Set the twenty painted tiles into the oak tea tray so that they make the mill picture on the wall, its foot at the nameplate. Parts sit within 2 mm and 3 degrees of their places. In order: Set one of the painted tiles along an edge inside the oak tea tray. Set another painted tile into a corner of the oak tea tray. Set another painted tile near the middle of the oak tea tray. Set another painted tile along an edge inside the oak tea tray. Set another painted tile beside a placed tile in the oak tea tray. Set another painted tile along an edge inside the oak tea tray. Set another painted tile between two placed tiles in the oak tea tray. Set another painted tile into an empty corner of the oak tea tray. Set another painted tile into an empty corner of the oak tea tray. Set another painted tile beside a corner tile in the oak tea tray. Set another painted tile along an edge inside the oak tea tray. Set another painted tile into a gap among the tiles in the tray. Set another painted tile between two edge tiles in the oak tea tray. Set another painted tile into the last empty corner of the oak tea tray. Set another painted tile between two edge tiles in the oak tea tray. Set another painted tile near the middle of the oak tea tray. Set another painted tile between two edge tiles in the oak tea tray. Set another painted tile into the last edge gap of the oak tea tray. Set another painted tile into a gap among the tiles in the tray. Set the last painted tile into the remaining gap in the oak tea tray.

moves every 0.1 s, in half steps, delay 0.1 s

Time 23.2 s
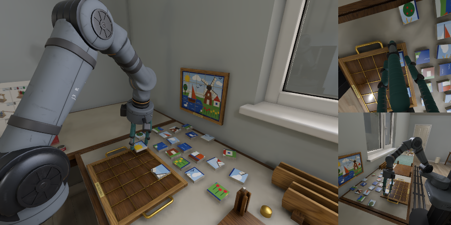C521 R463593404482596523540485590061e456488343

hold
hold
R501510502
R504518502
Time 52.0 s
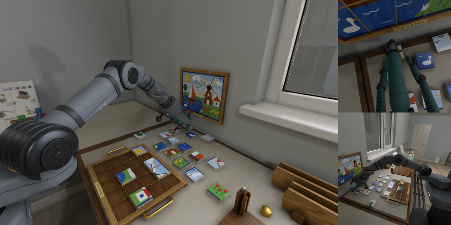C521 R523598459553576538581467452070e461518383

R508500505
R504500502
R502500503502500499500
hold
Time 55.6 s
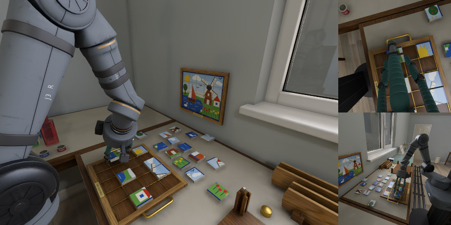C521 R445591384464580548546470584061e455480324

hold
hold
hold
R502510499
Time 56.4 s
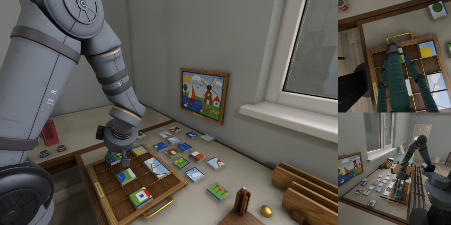C521 R444595383463580548544470584061e457483325

R498504504500502500510
R499502503500500500509
hold
R500500500
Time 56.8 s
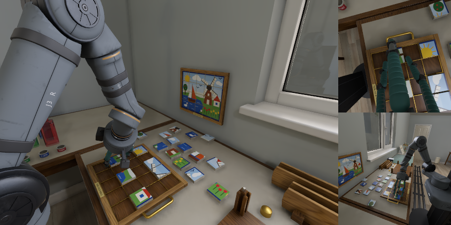C521 R444596384463580548544470584070e457485326

hold
hold
hold
R500486500
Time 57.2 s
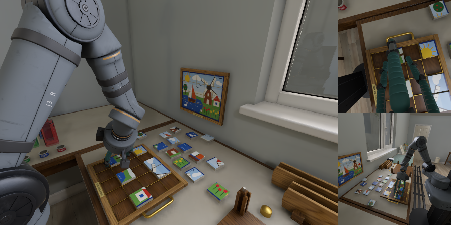C521 R444597384463580548544470584070e457485326

R504470500
R517468501497500499500
R535476505496500498500
R560484511492498495500
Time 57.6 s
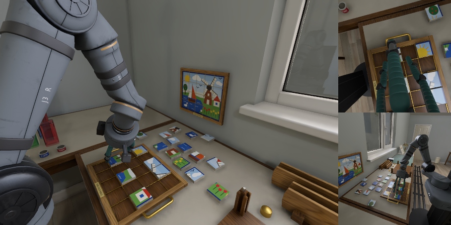C521 R445592384464580548544470584070e456482323

R582488512489498493500
R604494515487498489500
R614500516486498488500
R619504516486500488500
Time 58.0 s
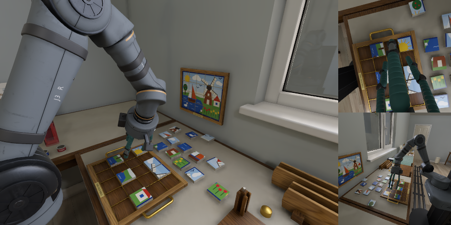C521 R465589386468586540541475588070e461482326

R620504518486500488500
R622504518485500486500
R620506518485498486500
R620508518486498488500
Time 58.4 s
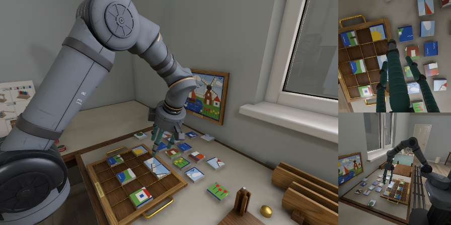C521 R491589390476592529539481590070e471488334

R618510519487500487500
R610516516487500487500
R594518514488498488500
R572520511492498491500
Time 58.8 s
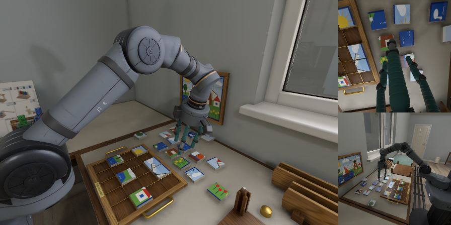C521 R513591392482596520537487592070e482500344

R549520508496500493500
R525518506
R509514504500500496500
hold
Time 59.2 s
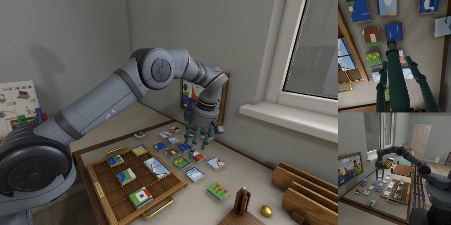C521 R525596394486598516536490593070e488509349

hold
hold
hold
R500514500
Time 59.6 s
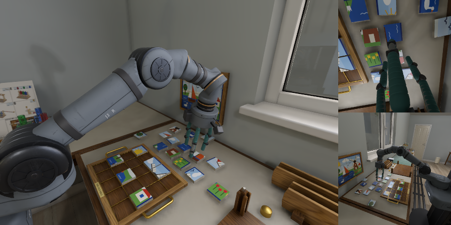C521 R525596394487598516535490593070e487509350

R500526500501500502500
R502526499
R503518498500500500487
R499510498
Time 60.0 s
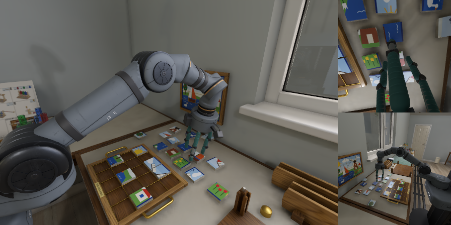C521 R525601394487598516535490593070e488511350

R498502501
hold
hold
hold
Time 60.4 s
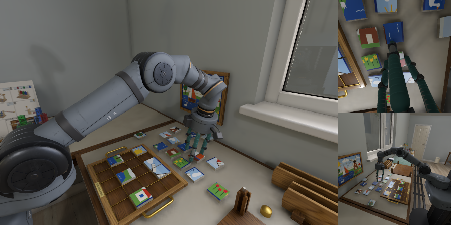C521 R525601394487598516535490593061e488511350

R500500500500500500495
hold
hold
hold
R498478501
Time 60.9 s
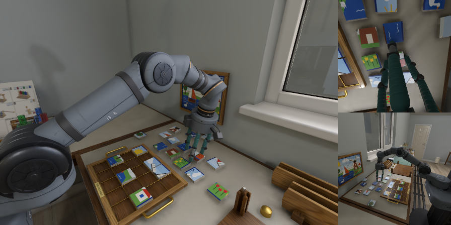C521 R525601394487598516535490593061e488511350

R496458500
R484456496
R465466493501500502500
R441474486501502502500e467448471
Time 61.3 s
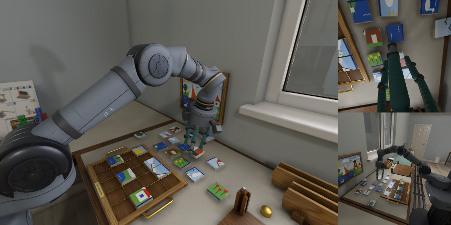C521 R523595394487598516536489593061e486507349

R422480481501502502500
R401486475502502503500
R391494474
R389498473500500504500
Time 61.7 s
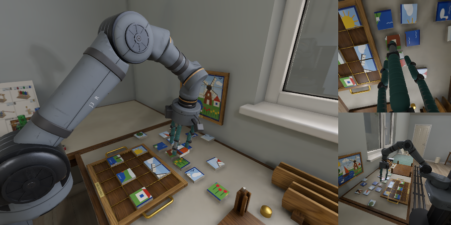C521 R507590390487597518537488592061e476494342

R389498473500500504500
R387500474500502504500
R387500474500502504500
R390500475502500503500
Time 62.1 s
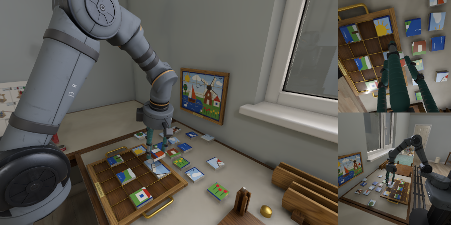C521 R480590384486597520539487591061e462483334

R390502475502500503500
R398506477500502504500
R412510480500502504500
R434512486500500504500
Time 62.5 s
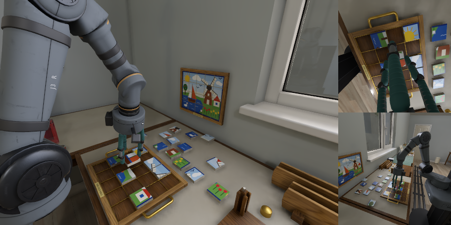C521 R457591379485596522540486591061e450477328

R455510491
R477510497
R493508500
hold
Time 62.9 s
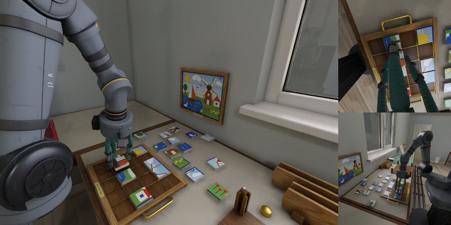C521 R449593377484596522540486591061e446476327

R500502500
hold
R500500500
R500500500
R500510500
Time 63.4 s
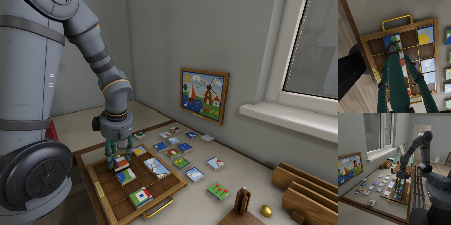C521 R449594377483596522540486591061e447476328

R500518500
R500520500
R502516499
R503510498
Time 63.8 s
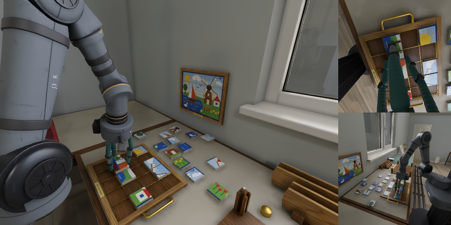C521 R449597377483596522540487591061e448477330

R503504498500502500510
R502500499500502500509
hold
hold
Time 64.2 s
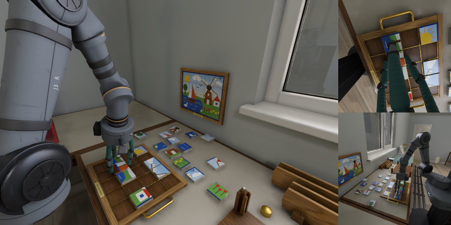C521 R450598377483596522541486590068e449478331

hold
hold
R500484500
R503470501e490492471
R517468497e496494470
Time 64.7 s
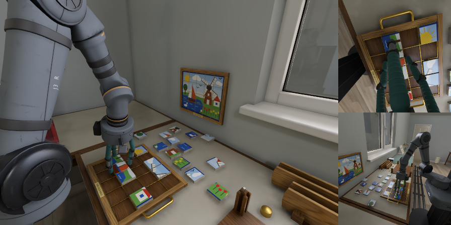C521 R450597377484596522541486590070e448477330

R536474495
R564480495499500498500
R586486493
R605492489497502499500
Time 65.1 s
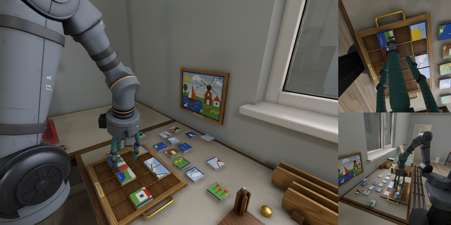C521 R457591376484596522541486590070e449477325

R616498487496504498500
R621502489
R621502489498502497500
R623504488497502495500
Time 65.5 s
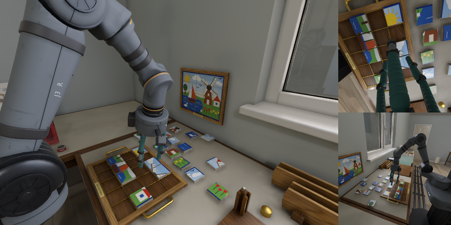C521 R481590373485597520542488590070e461481326

R621508489497502495500
R611510490498502497500
R597514491498502497500
R571516495
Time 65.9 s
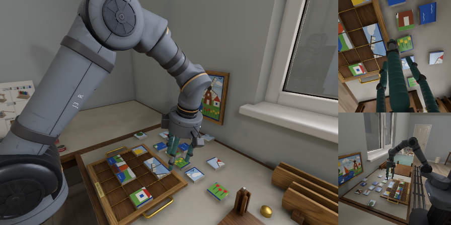C521 R504591370486597518543490590070e476489329

R547516498500502496500
R523514500
R508510502
hold
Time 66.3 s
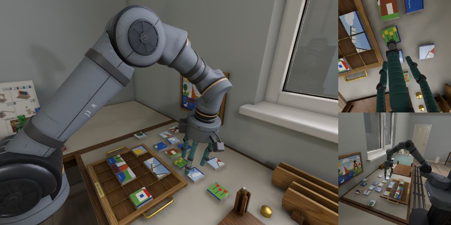C521 R519595369487598517544490589070e483495330

hold
R498500501
hold
R500502500
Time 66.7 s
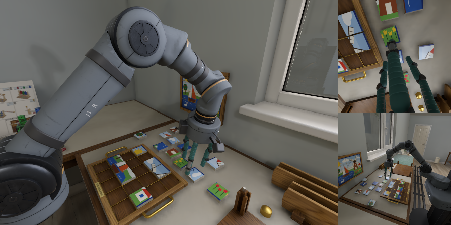C521 R519595369488598517544489589070e483495330

R500514500
R497526499
R499526498
R499518498500500500487
